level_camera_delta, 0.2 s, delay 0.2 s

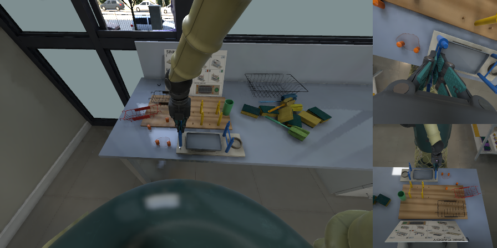R -24 438 360, 0 100 0, 100 0 -5, 5. Camera 574, 0 76 65, 100 0 0

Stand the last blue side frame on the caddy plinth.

R498504497499500500495
